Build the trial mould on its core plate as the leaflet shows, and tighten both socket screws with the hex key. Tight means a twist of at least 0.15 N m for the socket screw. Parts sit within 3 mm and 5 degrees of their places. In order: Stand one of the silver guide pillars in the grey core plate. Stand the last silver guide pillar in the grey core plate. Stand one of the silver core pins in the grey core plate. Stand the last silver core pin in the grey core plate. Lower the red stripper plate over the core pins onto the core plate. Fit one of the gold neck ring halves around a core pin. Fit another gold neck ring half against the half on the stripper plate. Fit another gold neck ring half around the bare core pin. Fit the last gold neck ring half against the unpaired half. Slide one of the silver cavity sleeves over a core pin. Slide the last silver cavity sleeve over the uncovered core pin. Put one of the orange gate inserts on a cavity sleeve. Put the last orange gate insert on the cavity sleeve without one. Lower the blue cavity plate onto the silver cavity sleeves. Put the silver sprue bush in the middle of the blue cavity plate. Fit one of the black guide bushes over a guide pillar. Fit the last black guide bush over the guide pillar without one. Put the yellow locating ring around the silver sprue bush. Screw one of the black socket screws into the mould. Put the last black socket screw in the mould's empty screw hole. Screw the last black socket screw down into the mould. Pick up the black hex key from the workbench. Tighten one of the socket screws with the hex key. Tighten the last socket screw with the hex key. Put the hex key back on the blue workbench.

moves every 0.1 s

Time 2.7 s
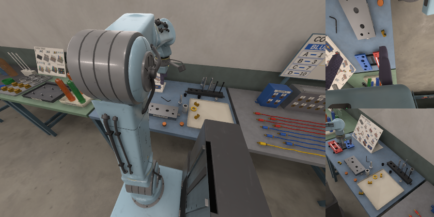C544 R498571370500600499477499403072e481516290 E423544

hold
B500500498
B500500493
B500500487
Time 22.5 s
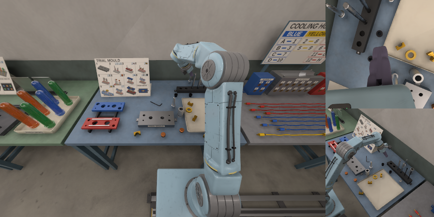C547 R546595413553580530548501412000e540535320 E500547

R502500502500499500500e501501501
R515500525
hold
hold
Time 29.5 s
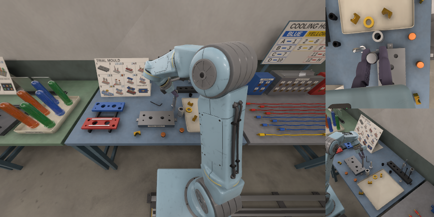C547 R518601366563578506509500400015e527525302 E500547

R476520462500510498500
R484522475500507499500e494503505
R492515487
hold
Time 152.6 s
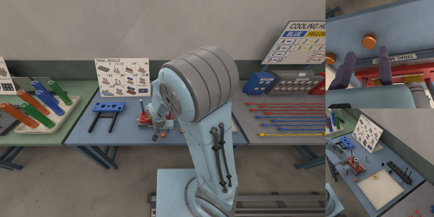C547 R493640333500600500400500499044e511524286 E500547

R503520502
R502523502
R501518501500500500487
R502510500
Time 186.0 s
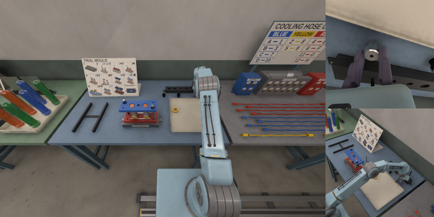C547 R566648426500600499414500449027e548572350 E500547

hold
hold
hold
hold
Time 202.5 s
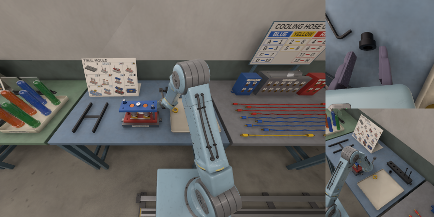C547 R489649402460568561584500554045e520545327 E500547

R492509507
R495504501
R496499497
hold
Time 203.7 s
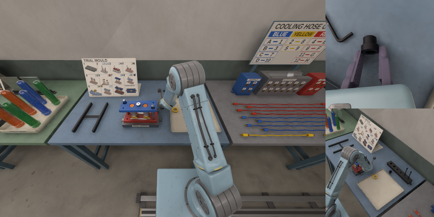C547 R487650403460568561584500554028e517547328 E500547

R496473503
R494461503498501500500
R491455504496501500500
R492460503495501500500
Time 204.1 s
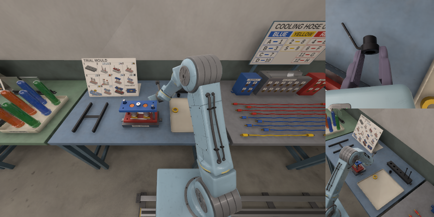C547 R484633405461571559585502553028e525539322 E500547

R495470501495502500500
R497478499495502501500
R496477498495501501500
R497477498495501501500
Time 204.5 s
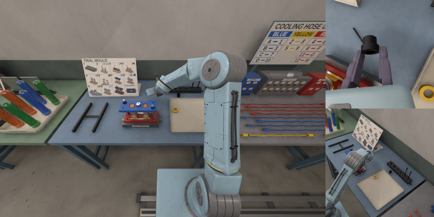C547 R482622404462575555586507551028e541537323 E500547

R496475495492503500500
R496470490488505500500
R496466486484506501500
R497465479479507501500
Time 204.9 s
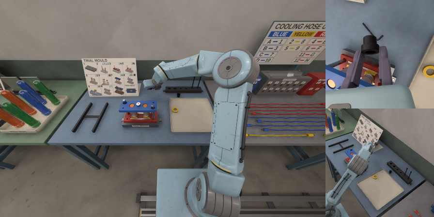C547 R481608399465584541590517541028e550537322 E500547

R498467473475509500500
R500472468473511498500
R501476463471513497500
R503482461470514496500
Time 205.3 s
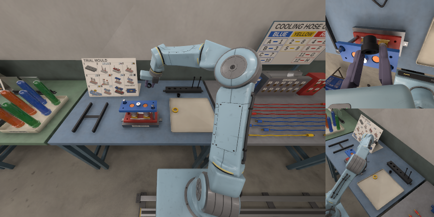C547 R481596385472595510595527516028e550535320 E500547

R505487461470514494500
R506493460470514492500
R507498459471514491500
R508505460472513489500
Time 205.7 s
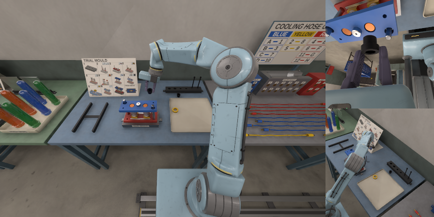C547 R484594367481594473598516486028e547535319 E500547

R508512463474512489500
R506518471480509491500
R503521484489505494500
R501517494495502497500
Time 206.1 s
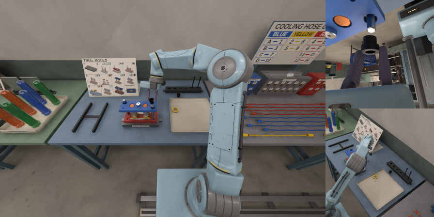C547 R486601357487587452596500473028e546536322 E500547

hold
hold
R500500500
hold
R501502499
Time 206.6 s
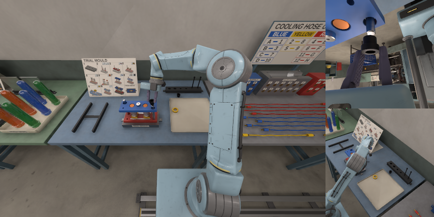C547 R486602357487587452596500473028e546537322 E500547

R501504499
R502505500
R502506500501500501500
R501506499
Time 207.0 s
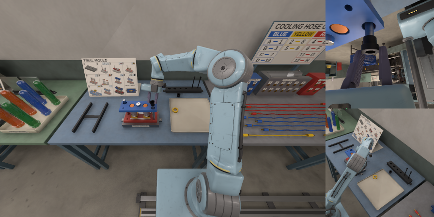C547 R487604357486587452596501473028e546537322 E500547

R500505499
R500505500
R500506500
R500506500
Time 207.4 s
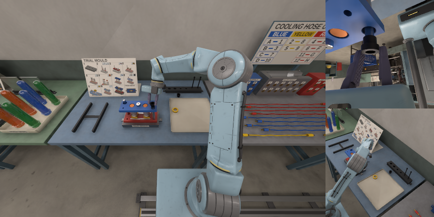C547 R487607356486587453596501473028e547537323 E500547

R500506501
R500505500
R500505500
R500505500
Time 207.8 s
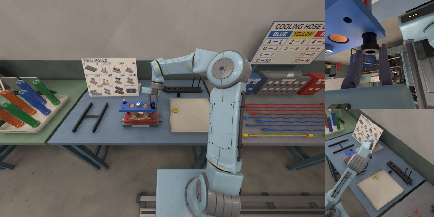C547 R487609357486587453596501473028e547538324 E500547

R500505500
R500505500
R500506500
R500506500
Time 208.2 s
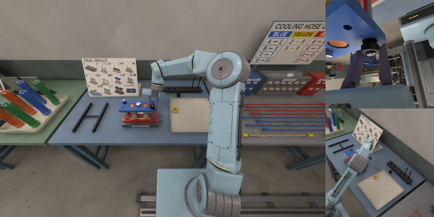C547 R487612356486587453596501473028e547539325 E500547

R501505500
R501505500
R500505500
R500504500
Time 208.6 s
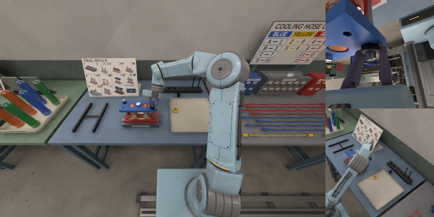C547 R487613357486587453596501473028e547540326 E500547

hold
hold
R500500500500500500500
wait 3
R500500500500500500514
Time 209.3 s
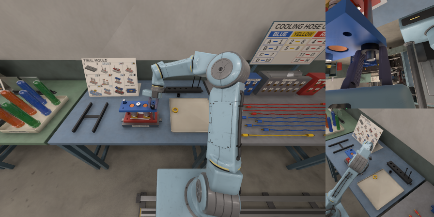C547 R487613356485587453596502473028e547540325 E500547

R500500500500500500510
hold
hold
hold
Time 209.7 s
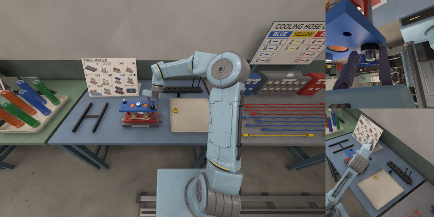C547 R487613356485587453596502473038e547540325 E500547

R502500500
R504495499
R503483499
R501472501501502498500
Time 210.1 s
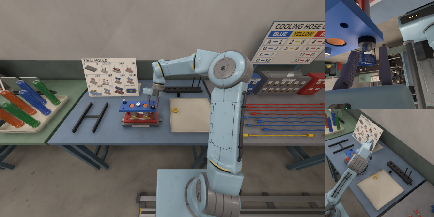C547 R488608356486587453596501473038e548538324 E500547

R504469507501507496500
R508474514501513493506
R513484524501520489500
R516491529502525486500
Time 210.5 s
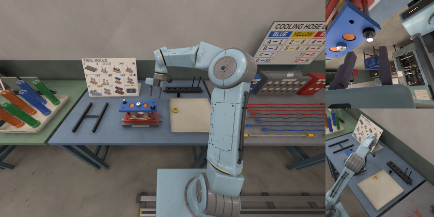C547 R492599364487590458586490450045e546535321 E500547

R517497530502527486500
R517499530503528486500
R518501532503528487500
R518502531503527488500
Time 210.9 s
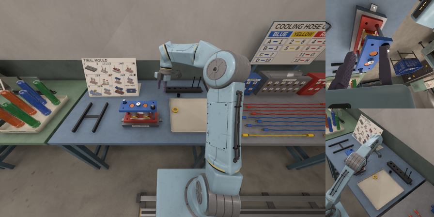C547 R500598378490594467555477419044e544537323 E500547

R517504530504528489500
R517506531504529489500
R518507531504529490500
R518509531505529490500
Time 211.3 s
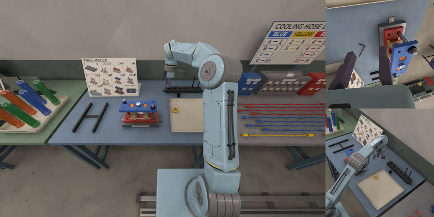C547 R508601391493597476510477403044e542541327 E500547

R517511531505530491500
R517513531505529492500
R518515531505529493500
R517517531505530494500
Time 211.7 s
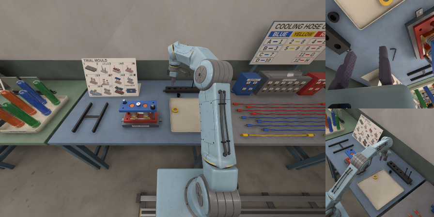C547 R516607405496599486464485408044e540547333 E500547

R517521531505529495500
R517526530506528495500
R516531529506528496500
R514536527505526497500
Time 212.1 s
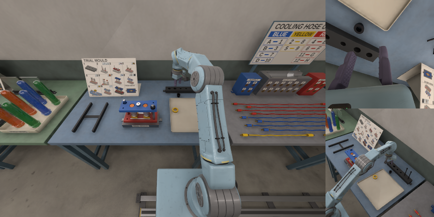C547 R524619418499600495428496431044e540555340 E500547

R513545523505523498500
R510549518504518499500
R506545511503511499500
R503533506
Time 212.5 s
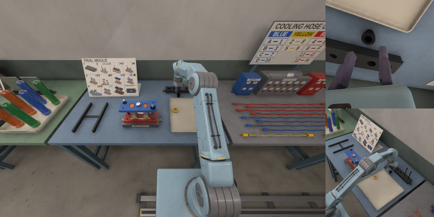C547 R527639425500600500414500449044e540565346 E500547

R501516501501501500500
hold
hold
hold
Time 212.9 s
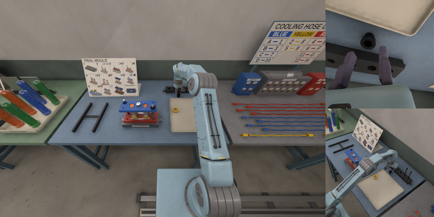C547 R528641425500600500414500449044e540566347 E500547

R501508501
R502516501499500500500
R502519501
R501514501500500500487
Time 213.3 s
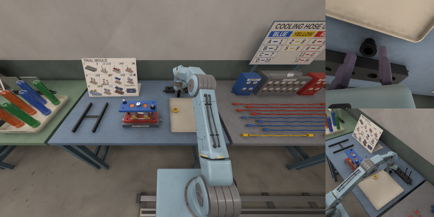C547 R528647425500600500414500449044e540569349 E500547

R502509501
R504503503
hold
hold
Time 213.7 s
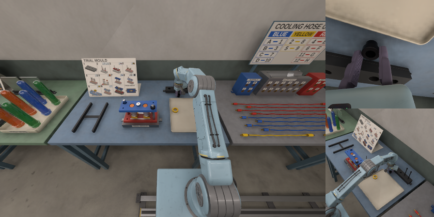C547 R529649426500600500414500449031e541570350 E500547

hold
R500500500500500500469
hold
hold
hold
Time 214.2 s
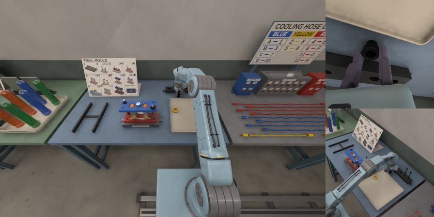C547 R529649426500600500414500449029e541570350 E500547

hold
hold
R499487499
R498472498
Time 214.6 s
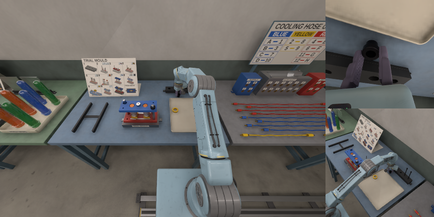C547 R529647426500600500414500449029e541569349 E500547

R492457494
R484450490
R474449484
R468453479
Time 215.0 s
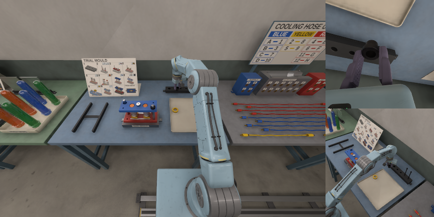C547 R523626422500600500414500449029e537559343 E500547

R461461475
R458467474
R455471472
R454475471
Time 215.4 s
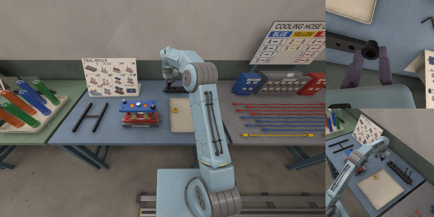C547 R504611410500600500414500449029e529548333 E500547

R452480469
R451483469500501500500
R449485468
R450488469
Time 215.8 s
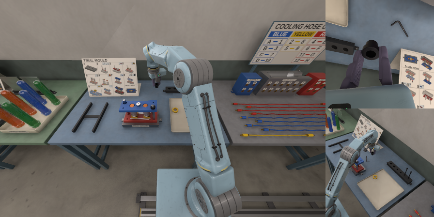C547 R483603397500600500413501450029e519542324 E500547

R449491468
R449493468
R449495468
R449497468
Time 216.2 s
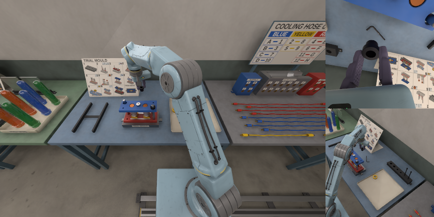C547 R460600383501600500413501450029e509541318 E500547

R451500469
R453503470
R462506476
R474507484
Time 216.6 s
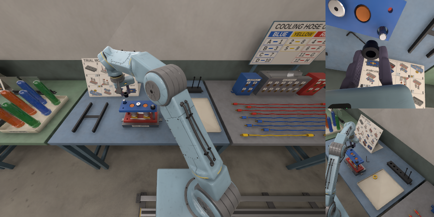C547 R440601370501600500413501450029e499544314 E500547

R488505493
hold
hold
R500500500
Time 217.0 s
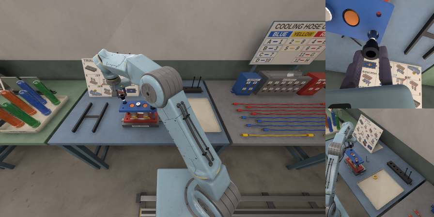C547 R437602368500600500413500450029e497544313 E500547

hold
R500502500499501500500
R501505501
R501506501
R500505500
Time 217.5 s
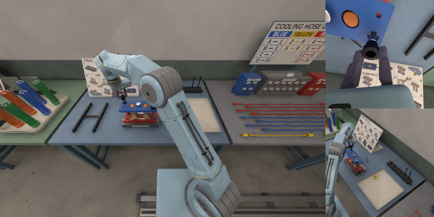C547 R437604369500600499413500451029e497545314 E500547

R500505500
R500506500
R500506500
R500506500
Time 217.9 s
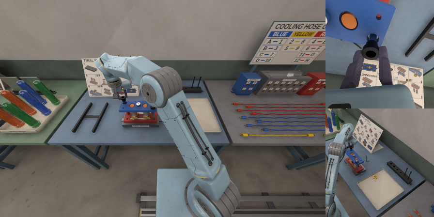C547 R437606369500600499413500451029e497545314 E500547

R500505500
R500505500e503501504
R500505500
R500506501
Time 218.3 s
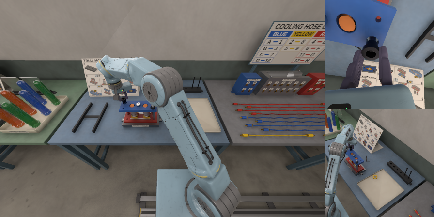C547 R437609369500600499413500451029e497546315 E500547

R500506500
R500506500
R500505500
R500505500
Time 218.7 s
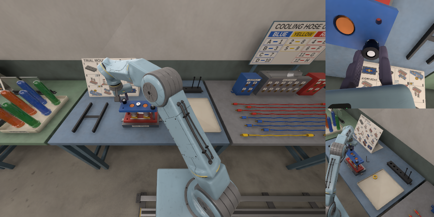C547 R437612369500600499413500451029e497546316 E500547

R500505500
R500505499
R500505499
R500505500
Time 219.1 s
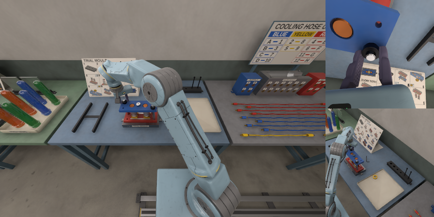C547 R437614369500600499413500451029e497546316 E500547

R500504500
R500502500
hold
hold
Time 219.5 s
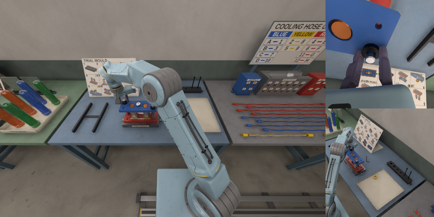C547 R437615369501600499413500451029e497547316 E500547

R500501500499500501514
R500501500499500501509
R500501500500500500500
R500500500
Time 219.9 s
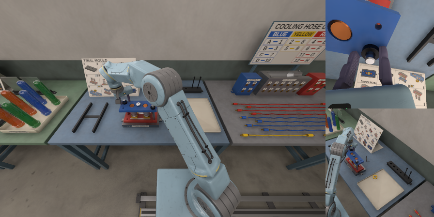C547 R437615369500600499413499451038e497547317 E500547

R499500500
R498500499
R497495499
R498482499
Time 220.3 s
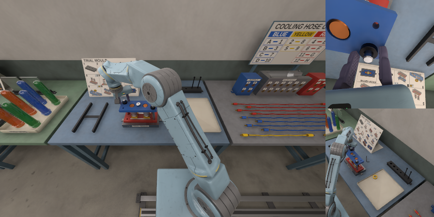C547 R436613368500600499413499451038e497547316 E500547

R503472500
R511468502500499500500
R524472505499498499521
R540482507498496498500
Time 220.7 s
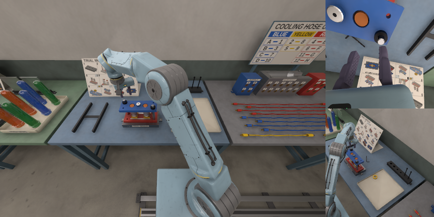C547 R443601370501600498414500449041e500543314 E500547

R553491510497494498500
R559498511497494498500
R558504511498494497500
R558508511498494497500
